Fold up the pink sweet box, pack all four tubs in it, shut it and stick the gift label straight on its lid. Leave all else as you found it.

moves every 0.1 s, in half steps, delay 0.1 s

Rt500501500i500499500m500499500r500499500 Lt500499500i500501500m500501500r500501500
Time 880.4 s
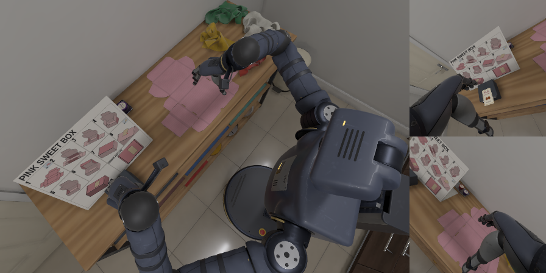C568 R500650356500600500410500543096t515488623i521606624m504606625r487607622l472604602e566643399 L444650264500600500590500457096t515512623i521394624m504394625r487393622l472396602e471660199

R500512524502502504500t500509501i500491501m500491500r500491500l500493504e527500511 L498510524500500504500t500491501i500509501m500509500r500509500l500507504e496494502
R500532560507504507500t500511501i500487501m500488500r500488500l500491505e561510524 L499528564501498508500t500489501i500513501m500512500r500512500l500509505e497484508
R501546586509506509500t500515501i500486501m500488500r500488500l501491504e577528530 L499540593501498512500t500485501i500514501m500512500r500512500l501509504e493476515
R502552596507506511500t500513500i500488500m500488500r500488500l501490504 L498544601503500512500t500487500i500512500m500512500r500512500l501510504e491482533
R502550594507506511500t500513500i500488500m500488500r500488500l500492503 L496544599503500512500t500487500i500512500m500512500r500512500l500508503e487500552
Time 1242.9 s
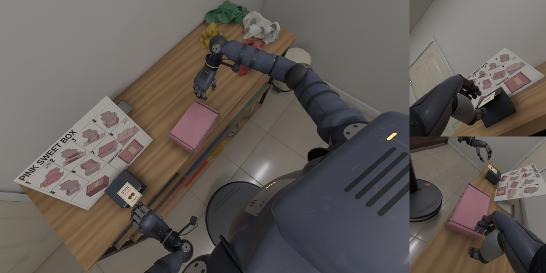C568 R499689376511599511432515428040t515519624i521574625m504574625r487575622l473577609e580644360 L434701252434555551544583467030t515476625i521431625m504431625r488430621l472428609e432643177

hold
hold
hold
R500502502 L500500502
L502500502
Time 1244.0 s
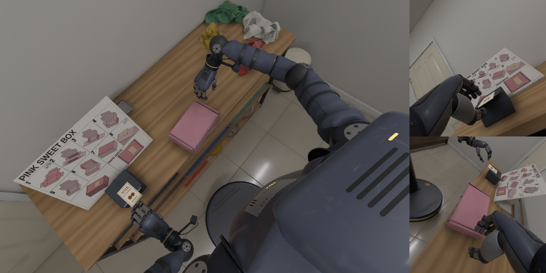C568 R500689376511599511432515428040t515519624i521574625m504574625r487575622l473577609e580644360 L433702253433554550543584467030t515476625i521431625m504431625r488430621l472428609e432645178

L472510521502500504500
L476504517500500502500
L480502516
L487502511
hold
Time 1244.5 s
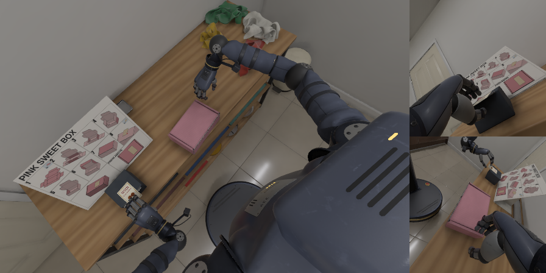C568 R500689376511599511432515428040t515519624i521574625m504574625r487575622l473577609e580644360 L425705259431550552540587470030t515476625i521431625m504431625r488430621l472428609e432648182

hold
hold
L500498498
hold
Lt500494500i500505500m500505500r500504500l500505500
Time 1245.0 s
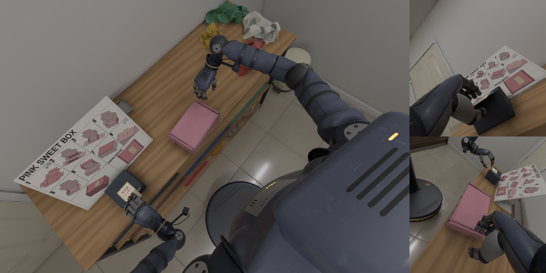C568 R500689376511599511432515428040t515519624i521574625m504574625r487575622l473577609e580644360 L425705260431550552540586470030t515476625i521431625m504431625r488430621l472428609e432648182

hold
Lt500494500m500505500r500505500l500505500
Lt500495500i500505500m500506500r500505500l500506500
Lt500495500i500505500m500505500l500506500
Lt500495500i500505500m500506500r500505500l500506500
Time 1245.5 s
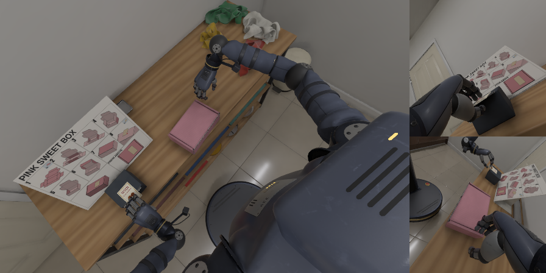C568 R500689376511599511432515428040t515519624i521574625m504574625r487575622l473577609e580644360 L425705260431550552540586470016t515468625i521437625m504438626r488436621l472435609e432648182

Lt500495500i500505500m500506500r500505500l500506500
Lt500495500i500505500m500506500l500506500
Lt500495500i500505500m500506500r500505500l500506500
Lt500495500i500505500m500503500r500505500l500506500
Lt500498500i500506500m500501499r500505500
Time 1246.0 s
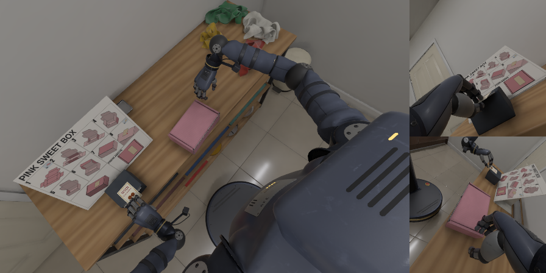C568 R500689376511599511432515428040t515519624i521574625m504574625r487575622l473577609e580644360 L425705260431550552540586470003t515462625i521444626m504445626r488443622l472444610e432648182

Lt500495498i500502499m500503498r500507500l500504500
Lt501490497i500503498m500504498r500506500
Lt501486495i500505497m500505498
Lr500502499
Rt500491500i500509500m500508500r500508500l500509500 L506500495r501504498l500501500
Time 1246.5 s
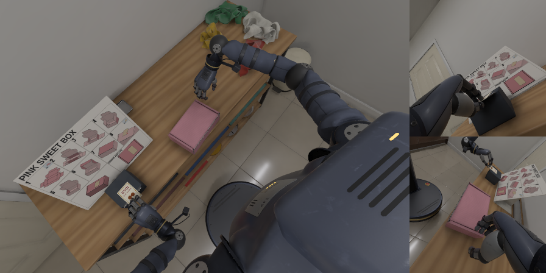C568 R500689376511599511432515428040t515519624i521574625m504574625r487575622l473577609e580644360 L425705260431550552540587470000t515460625i521446625m504445626r487448623l472449610e432648182

Rt500485500i500515500m500515500r500515500l500513500 L515496488i499505498
L524492481i499506498m501505498
L534490474
Rl500502499 L536468476502500500500
L534434480t501494498r500499500e496470480
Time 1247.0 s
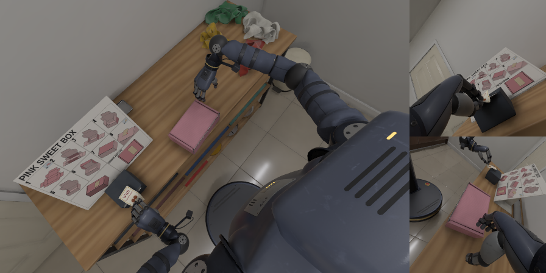C568 R500689376511599511432515428069t515505624i521589625m504589625r487590622l473590609e580644360 L430703256431550552540586470000t515456623i521447625m504447625r488452621l472450610e433647180

L538422500t501496498i500504498m500502499e495474488
L550436535502498502500t502495498i499505498e499512510
L559458564502498504500t502493498e515558527
Rl499504499 L560476580502498504500t502494498e532584535
L559488586503498506500t502495499i500504499m500501500r500499500e544596540
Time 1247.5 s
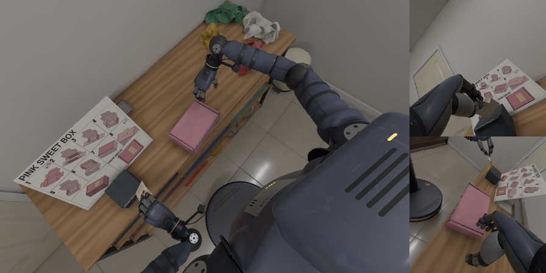C568 R500689376511599511432515428070t515504624i521589625m504589625r487590622l473588610e580644360 L442687263429549551539587471000t515457624i521447625m504448625r488451621l472450610e433648180

L557492589e557598542
R500500500 L557492589504500504500t502494498i500505498e558592552
L557490589504500504500t502492497i500506497m500502499e561582562
L557490589502498504500t502494498i500505498e565574568
L557490589502498504500r500499500e562562578
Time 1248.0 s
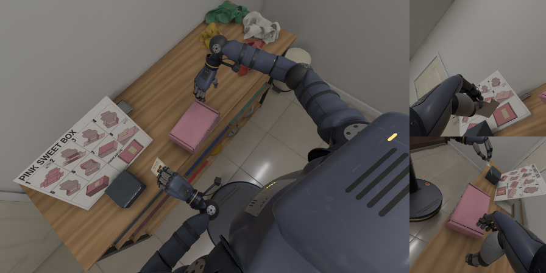C568 R500689376511599511432515428070t515504624i521589625m504589625r487590622l472592608e580644360 L457685287427545551536590474000t515457624i521447625m504448625r488450621l472450610e447673193

L559492588504500504500t502494498i499505498e555550587
L557492589504500504500t501495498m500501499e552538591
L557492589502500504500e554530593
L557490589502500504500e556522591
L557490589502498504500t502493498e557514591
